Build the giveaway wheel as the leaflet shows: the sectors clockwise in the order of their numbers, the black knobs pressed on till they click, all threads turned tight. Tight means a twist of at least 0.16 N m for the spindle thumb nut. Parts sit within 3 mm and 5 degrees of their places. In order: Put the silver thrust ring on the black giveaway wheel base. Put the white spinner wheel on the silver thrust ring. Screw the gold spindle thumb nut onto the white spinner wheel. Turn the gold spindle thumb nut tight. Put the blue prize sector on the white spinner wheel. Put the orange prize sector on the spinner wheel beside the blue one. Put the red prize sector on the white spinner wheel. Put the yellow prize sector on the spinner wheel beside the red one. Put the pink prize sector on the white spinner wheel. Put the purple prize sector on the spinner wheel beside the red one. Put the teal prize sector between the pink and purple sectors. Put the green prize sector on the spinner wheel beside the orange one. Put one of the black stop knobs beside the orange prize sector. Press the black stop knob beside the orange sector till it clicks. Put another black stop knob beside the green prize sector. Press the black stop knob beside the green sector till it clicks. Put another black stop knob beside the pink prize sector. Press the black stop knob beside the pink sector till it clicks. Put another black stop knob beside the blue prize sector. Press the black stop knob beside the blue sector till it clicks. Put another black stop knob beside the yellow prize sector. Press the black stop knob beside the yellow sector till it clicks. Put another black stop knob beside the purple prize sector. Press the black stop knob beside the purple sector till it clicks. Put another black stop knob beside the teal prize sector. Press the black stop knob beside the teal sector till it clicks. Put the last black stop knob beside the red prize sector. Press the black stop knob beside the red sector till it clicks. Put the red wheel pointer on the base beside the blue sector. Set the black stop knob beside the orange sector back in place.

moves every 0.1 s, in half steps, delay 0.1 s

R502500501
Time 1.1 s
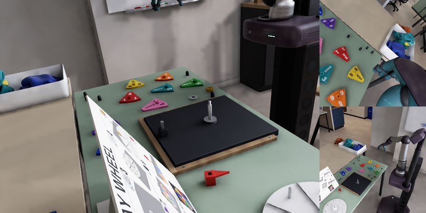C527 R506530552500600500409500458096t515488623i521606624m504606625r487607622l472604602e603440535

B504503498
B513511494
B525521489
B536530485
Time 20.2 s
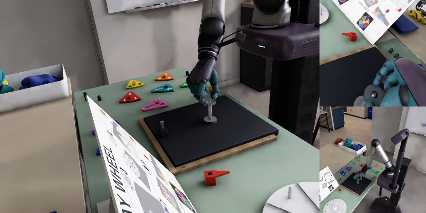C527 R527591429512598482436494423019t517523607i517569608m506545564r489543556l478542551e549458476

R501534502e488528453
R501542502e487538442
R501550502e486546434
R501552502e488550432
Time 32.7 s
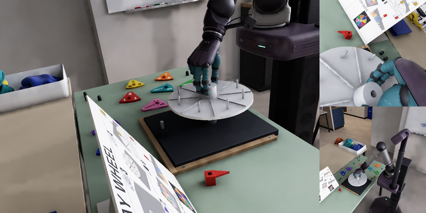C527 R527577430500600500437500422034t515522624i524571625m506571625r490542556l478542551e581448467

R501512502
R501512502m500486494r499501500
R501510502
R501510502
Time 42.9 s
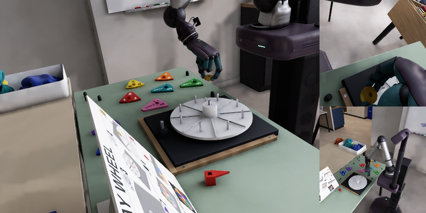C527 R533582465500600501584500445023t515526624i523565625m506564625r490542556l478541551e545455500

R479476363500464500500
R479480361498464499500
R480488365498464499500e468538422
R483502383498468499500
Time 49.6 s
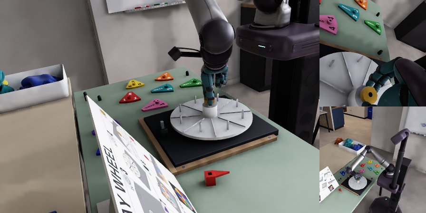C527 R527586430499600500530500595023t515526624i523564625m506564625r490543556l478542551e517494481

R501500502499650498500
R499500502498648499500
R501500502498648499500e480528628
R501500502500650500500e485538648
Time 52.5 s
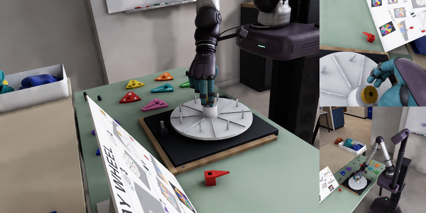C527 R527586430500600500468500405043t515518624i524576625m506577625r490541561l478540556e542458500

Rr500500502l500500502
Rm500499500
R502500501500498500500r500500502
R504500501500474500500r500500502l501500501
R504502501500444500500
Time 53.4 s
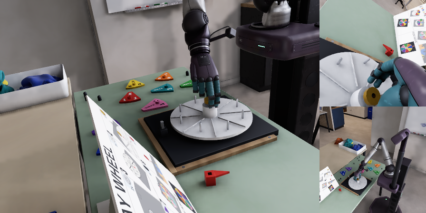C527 R528586430500600501520501402042t515518624i523575625m506575625r490541566l479539560e524481526

R495494503498374499500
R499498502498364499500
R502498501499358498500
R504500501501354498500
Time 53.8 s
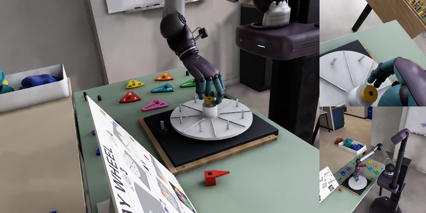C527 R527586430499600500580501440042t515518624i523575625m506575625r490541566l479539560e514507527

R504500499501354498500
R504500499502354499500
R504498499502354499500
R504498499502354501500
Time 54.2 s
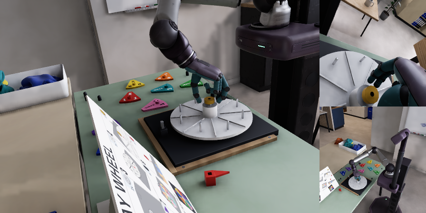C527 R527586430500600499599500516042t515518624i523575625m506575625r490541566l479539560e509513507

R504498499502354501500e507478373
R504498499502354501500e522440377
R504496499504354501500e537410384
R502496499503354503500e550392396
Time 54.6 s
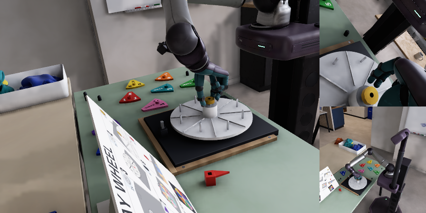C527 R527586430501600499556501583042t515518624i523575625m506575625r490541566l479539560e511507488

R502496501501354502500
R501496502501354502500
R501498502502356501500
R501498502502356501500
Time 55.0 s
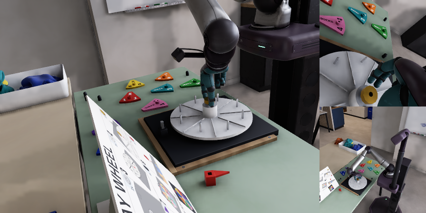C527 R527586430500600499479501598042t515518624i523575625m506575625r490541566l479539560e517494479

R502498501502356501500
R504496501500354500500
R503498503499356502500
R503498503499356502500e508454581
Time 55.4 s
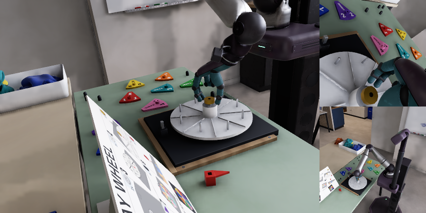C527 R527586430500600500415500552042t515518624i523575625m506575625r490541566l479539560e520486484

R503498503499356502500
R503498503500354500500e511464624
R503498503500354500500
R503498503498356499500
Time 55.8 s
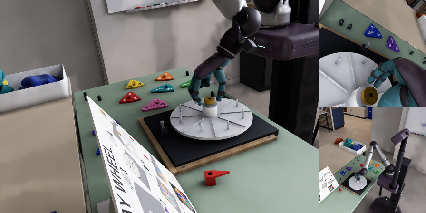C527 R527586430500600501403501474042t515518624i523575625m506575625r490541566l479539560e521480502

R503496503498356499500e535470633
R503498505498360499500
R503498505498368499500
R501498502496376499500
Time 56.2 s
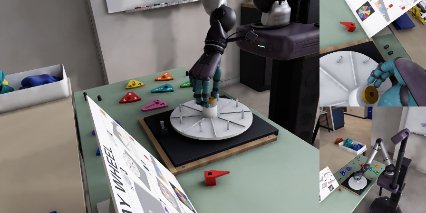C527 R527586430500600502450502413042t515518624i523575625m506575625r490541566l479539560e528473517

R498496499494378498500
R497492497494378498500
R496490499496374499500
R497492503498366499500
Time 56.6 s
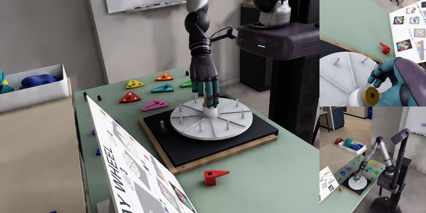C527 R527586429499600499517499402042t515518624i523575625m506575625r490541566l479539560e537461501

R498496508502360499500
R498498508502358499500
R498500508504358499500
R498500506502358499500
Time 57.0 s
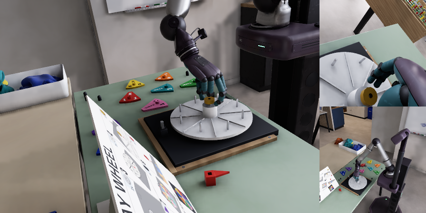C527 R527586430500600499582500443042t515518624i523575625m506575625r490541566l479539560e533467491

R499500504502356501500
R498498501502356501500e487546415
R498498499502356501500
R499498498502356501500
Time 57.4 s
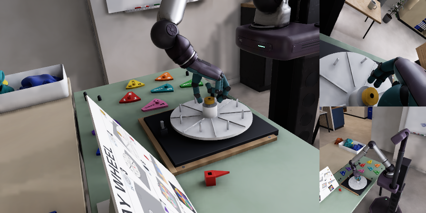C527 R527586431500600499598501520042t515518624i523575625m506575625r490541566l479539560e530474479

R501498498502356501500
R502498499502356501500t500501500i500499500m500499500e517514440
R502498499502364501500t500505500i500495500m500495500e501518467
R502498499502376501500m500495500e470536502
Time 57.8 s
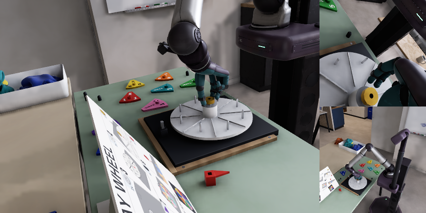C527 R527586431500600500554500584039t515520624i523574625m506574625r490541566l479539560e532476469

R502500499502390501500t500504500i500495500m500495500e430576541
R501498498500420500500t500499500i500495500m500495500e428580548
Ri500495500m500495500
Ri500495500m500495500
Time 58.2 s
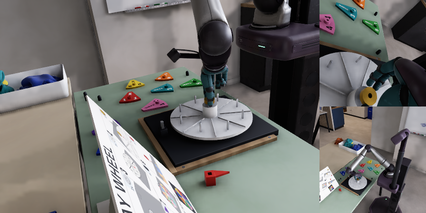C527 R527586430501600501506499600031t515521624i523567626m506567625r490541566l479539560e522487475

R501498498i500495500m500495500
Rt500501500i500499500m500499500
Rt500508499i500496499m500497498l500500499
Rt501515497i499493498m500493497r500500497l501500497
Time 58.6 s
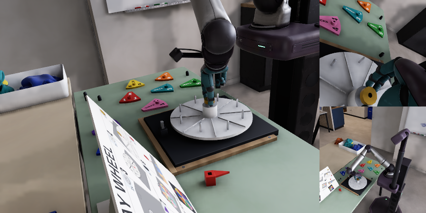C527 R527586430501600501504499600028t515522624i524566626m506565626r490541566l479539560e522488476

Rt502521494i498489496m499490495
R502498501499516502500t502518495r500500497l501501497
R502498501499558502500t502519495i498487496m500488496r500500497l501500497
R502498501499600502500l500500498e481518530
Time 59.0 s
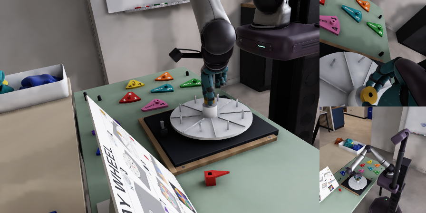C527 R527586430500600501513500599023t515526624i524565625m506564625r490541562l479539556e521488476

R502498501498630499500r500500497l500500498
R500500500498642499500r500500497l500500498
R500498500498646499500
R499498502500646500500r500501498l500501498
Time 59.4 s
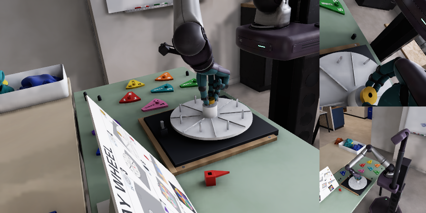C527 R527586430499600500576500565023t514526624i524564625m507564625r490540558l479539553e518490484

R499498502498646499500
R499498502498646499500
R499498502498648499500i498489497r499501499l500501499
R498498501499648498500
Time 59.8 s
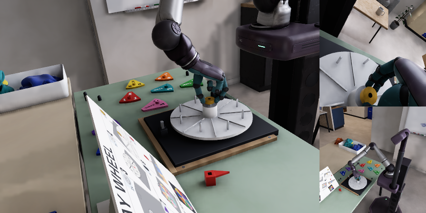C527 R527586430499600500600501490023t514525624i524564625m507563625r490541557l479541552e518485499

R499498504499648498500
R499498504498646499500r500501499l500501500
R499498504498646499500
R501500504498646499500
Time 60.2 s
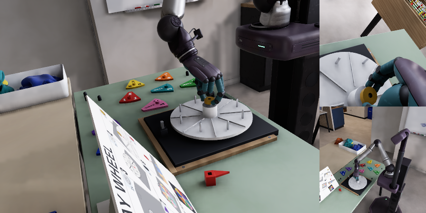C527 R527586429500600500562500421023t514525624i524564626m507563625r490543556l478542551e525476512

R501500504498648499500
R501500504500648500500t505520495m499490496
R503500503500648500500
R503500503500646500500e562434397
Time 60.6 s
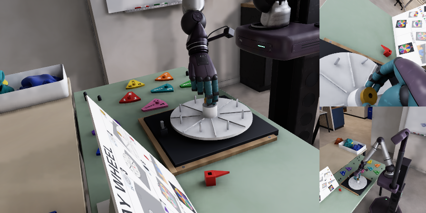C527 R527586429501600500485500401023t514525624i523563625m506563625r490543556l478542551e535464510

R503498503499646502500e559448380
R503498505501646502500
R503498505501646502500t506522494i499491497e540484372
R505500505502646501500
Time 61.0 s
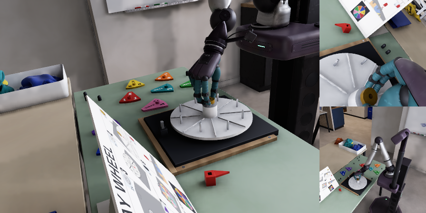C527 R526586429501600499418500443023t513524624i523563625m506563625r490543556l478542551e543458491

R505500504502646501500
R507500504504646499500e494534405
R508500502504646499500e482546416
R508500500502646499500t507522494
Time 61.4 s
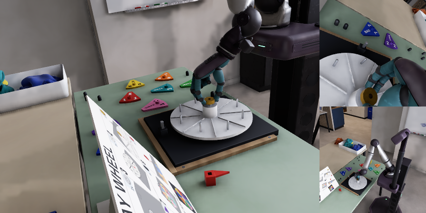C527 R526586430500600499402500520023t513525624i524563625m506563625r490543556l478542551e543462476

R508500500502646499500
R508500500502646499500
R507500498501646498500
R505500497501646498500t506520494i498488496
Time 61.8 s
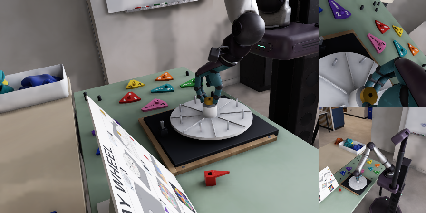C527 R527586430500600500447500585023t515526624i524564626m506564625r490543556l478542551e539470467

R505500497500646500500
R502500499500646500500
R502500499500646500500
R501500498499646498500e436546557
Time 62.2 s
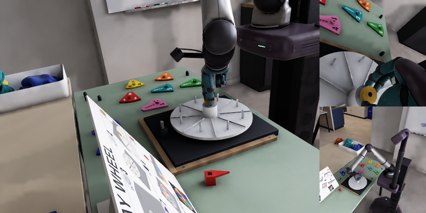C527 R527586430499600500525500597023t517527624i525565626m506564625r490543556l478542551e533476467

R501500498499646498500t502518495e416560597
R500500500499646498500e406574633
R499500502498646499500e413580658
R499500502498646499500e429580675
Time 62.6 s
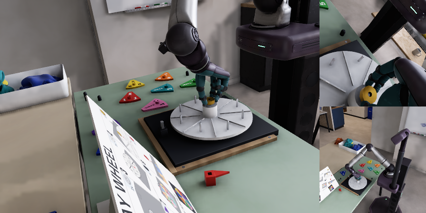C527 R527586430499600500587500549023t517526624i525565626m506563625r490543556l478542551e520486484

R499500502498648499500e448584685
R499500502499648498500e467586688
R499500502499648498500t501519494e489578684
R499498502498648499500e515534660
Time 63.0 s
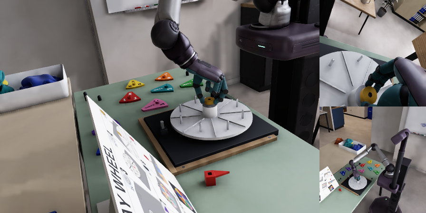C527 R527586429499600501596501471023t516526624i524564625m506563625r490543556l478542551e513499512

R499498502498648499500e535486626
R501498502498644499500e551434585
R501500502496638499500
R503500503496630501500
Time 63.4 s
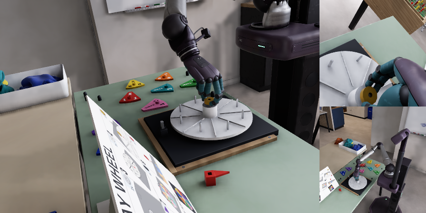C527 R527586429500600502546501411023t515526624i524564625m506563625r490543556l478542551e519492528

R505500504498618501500
R506500502498606499500
R505500504498596499500
R503498503498570501500t506521494i498490497
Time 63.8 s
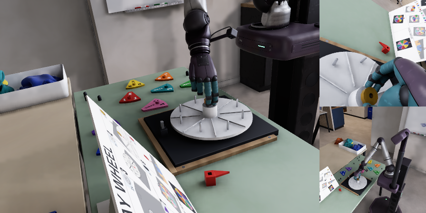C527 R527587429501600501486501401023t512525624i524562625m506563625r490543556l478542551e534465509

R503496505499542502500
R503498505499518502500
hold
hold
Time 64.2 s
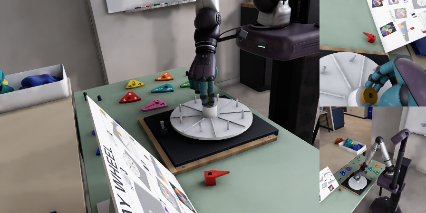C527 R527586429500600500468500405023t514525624i524563625m506563625r490543556l478542551e542458499

Rt507520494
Rt504512497i498493498m500494498
Rt500502500i500499500m500499500
Rt499498500i500502500m500502500
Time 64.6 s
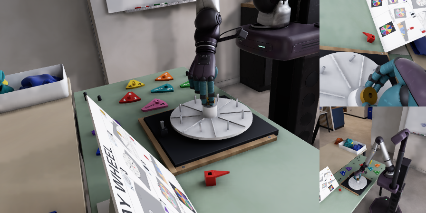C527 R527586429500600500468500405025t514524624i524564626m506564626r490543556l478542551e542458498

Rt499496500i500503500m500504500
Rt500493500i500510500m500510500r500499501l500499501
Rt501493500i500511499m500512499r500497503l500500503
Rt501497500i500507499m500508499r500498506l500499504
Rm500502500r500499504l501497504
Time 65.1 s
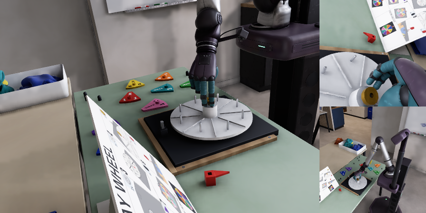C527 R527586429500600500468500405043t514517624i524575625m506575625r490540558l478541553e542458498

Rr500500503l501498504
Rt501501501i500500501r500500502l501499504
R502498501500490500500r500500502
R504500501500464500500r500500502
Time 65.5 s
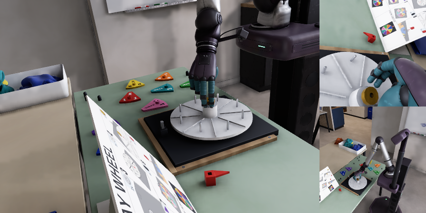C527 R527586429500600500468500405043t515518624i524576625m506576625r490540563l479539558e542458499

R504500501500436500500r500500502l500500501
R499500502500418500500r500500502
R495496503498406501500
R491492504498400501500
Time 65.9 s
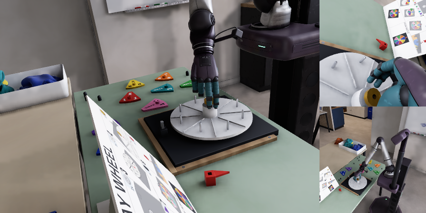C527 R529587429501600501501501400042t515519625i524576626m506576625r490540565l478539560e527476521

R493492504498390501500
R495494503498376499500
R500498500499364498500
R502500499499356498500
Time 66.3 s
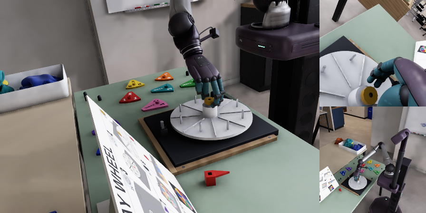C527 R527586430499600500560501420042t515519625i524576626m506576625r490540566l478539560e515505530

R504500499501352498500
R506498500501352498500
R506498500502352499500
R504498499502352499500
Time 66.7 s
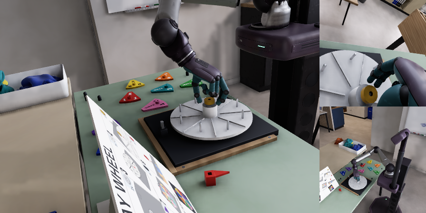C527 R527586430500600499599500488042t515519625i524576626m506576625r490540566l478539560e509515512

R504498499502352501500
R504498499504352501500e510466368
R504498499503352503500e528420371
R504498499503350503500e545390380
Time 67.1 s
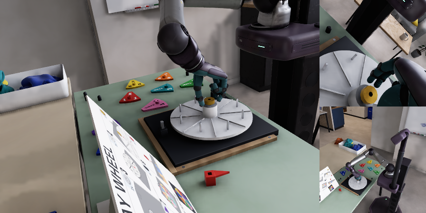C527 R527587430501600499576500565042t515519625i524576626m506576625r490540566l478539560e510511492

R502496501501350502500e549394402
R502496501502352501500e550404427
R501496502502354501500e545418452
R501498502502354501500
